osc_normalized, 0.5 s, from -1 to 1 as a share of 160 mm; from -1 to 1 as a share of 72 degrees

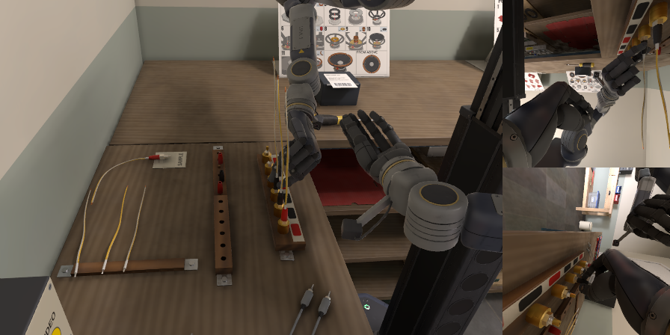R 309 -41 63, 69 37 -62, -47 88 0, 0, tips 13 35 125, 16 57 125, 6 44 66, -10 40 58, -21 41 53. L 201 -13 196, 34 -82 46, 48 57 66, 0, tips 15 -41 123, 22 -51 126, 4 -50 125, -12 -51 122, -27 -53 109. Base. Camera 466 542 493, -14 -82 -56, -99 15 3

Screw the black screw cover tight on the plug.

[-0.001, -0.002, 0.002, 0.000, 0.001, -0.009, 1.00, 0.000, 0.000, 0.000, 0.000, -0.003, 0.002, 0.000, 0.007, -0.009, 0.002, 0.011, -0.005, -0.001, 0.004, -0.007, 0.000, 0.000, 0.000, 0.000, 0.000, 0.000, 1.00, 0.000, 0.000, 0.000, 0.000, 0.000, 0.000, 0.000, 0.000, 0.000, 0.000, 0.000, 0.000, 0.000, 0.000, 0.000, 0.000, 0.000, 0.000]
